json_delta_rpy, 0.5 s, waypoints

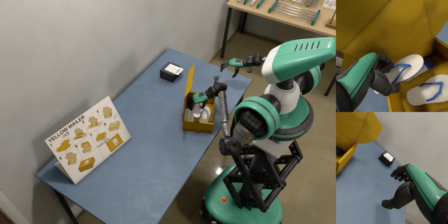R 482 -288 153, 32 13 -94, 87 35 34, 73, tips 15 3 124, 21 91 125, 4 90 125, -12 91 122, -27 92 108. L 436 87 147, 5 4 -100, -81 -59 -6, 52, tips 16 -14 124, 21 -82 125, 4 -79 125, -12 -77 121, -28 -79 109. Base. Camera -290 1103 1462, 46 -49 -74, -72 -69 0

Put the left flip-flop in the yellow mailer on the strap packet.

{"right": {"position": {"x": -0.1, "y": 0.1, "z": 0.0}, "thumb": {"thumb_x": 0.2, "thumb_y": -0.6, "thumb_z": 0.0}, "index": {"index_x": 0.0, "index_y": -0.1, "index_z": 0.0}, "middle": {"middle_x": 0.0, "middle_y": -0.2, "middle_z": 0.0}, "ring": {"ring_x": 0.1, "ring_y": -0.3, "ring_z": -0.1}, "little": {"little_x": 0.0, "little_y": 0.1, "little_z": 0.0}}, "left": {"position": {"x": 35.6, "y": -29.1, "z": -82.1}, "rotation": {"roll": 0.0, "pitch": -0.5, "yaw": -0.4}, "grip": 0.38, "thumb": {"thumb_x": -0.2, "thumb_y": -11.6, "thumb_z": -1.5}, "index": {"index_x": -0.2, "index_y": 4.7, "index_z": -0.6}, "middle": {"middle_x": 0.6, "middle_y": 5.0, "middle_z": -1.1}, "ring": {"ring_x": 0.0, "ring_y": 0.6, "ring_z": 0.2}, "little": {"little_x": 0.0, "little_y": 0.2, "little_z": 0.0}}}
